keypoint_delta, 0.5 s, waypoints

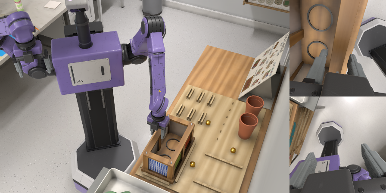R -432 854 974, 0 100 0, -98 0 -21, 94. L 45 1299 1013, 0 100 0, -89 0 45, 45. Base. Camera 1454, -1 72 70, 100 1 0

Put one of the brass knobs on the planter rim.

R500500500 L500459500505501498497500501 B500500499
